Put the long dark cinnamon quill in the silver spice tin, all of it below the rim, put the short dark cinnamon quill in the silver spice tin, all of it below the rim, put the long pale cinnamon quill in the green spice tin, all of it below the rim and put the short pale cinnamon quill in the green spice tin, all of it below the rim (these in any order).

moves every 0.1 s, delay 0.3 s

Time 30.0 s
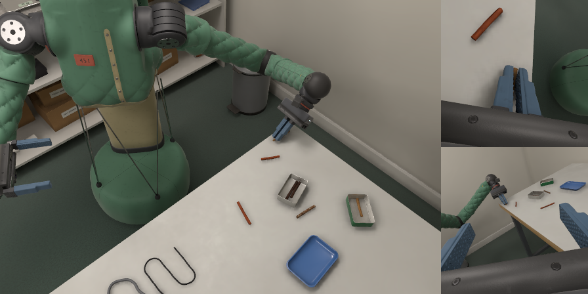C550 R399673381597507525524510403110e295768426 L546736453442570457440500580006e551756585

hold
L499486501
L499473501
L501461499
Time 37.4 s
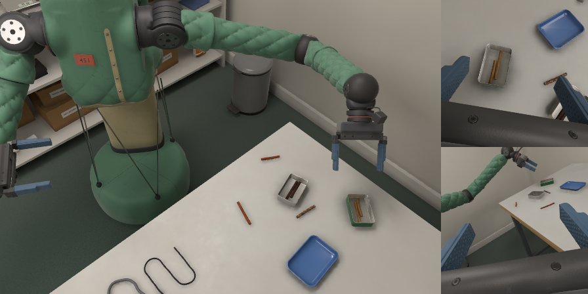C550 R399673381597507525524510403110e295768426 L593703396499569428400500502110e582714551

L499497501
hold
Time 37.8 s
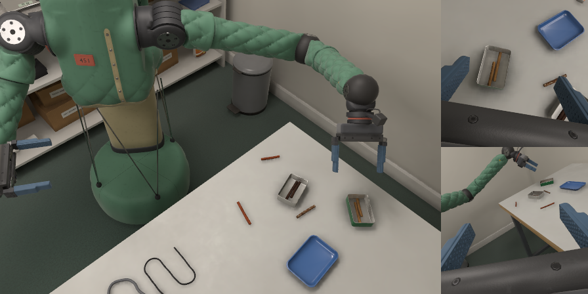C550 R399673381597507525524510403110e295768426 L592703395499569428400500502110e583713551

hold
hold
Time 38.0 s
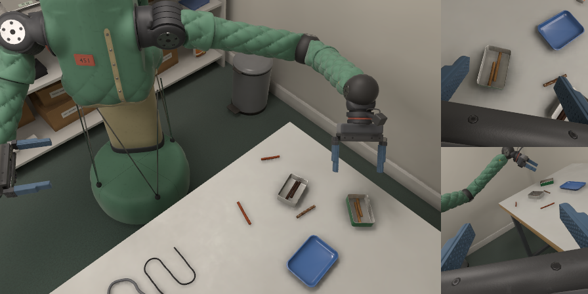C550 R399673381597507525524510403110e295768426 L592703395499569428400500502110e582713551

hold
hold
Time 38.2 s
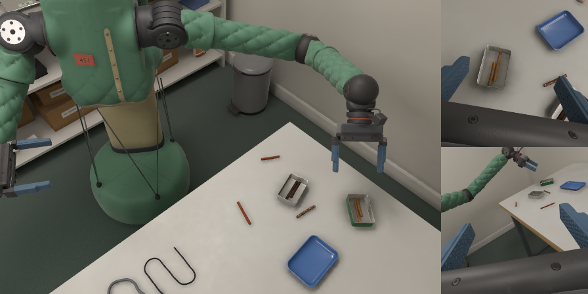C550 R399673381597507525524510403110e295768426 L592703395499569428400500502110e582713551

hold
hold
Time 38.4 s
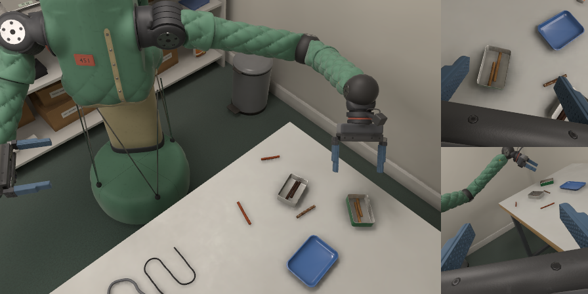C550 R399673381597507525524510403110e295768426 L592703395499569428400500502110e582713551

hold
hold
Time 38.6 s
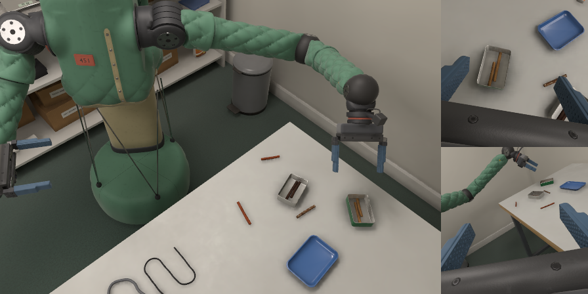C550 R399673381597507525524510403110e295768426 L592703395499569428400500502110e582713551

done
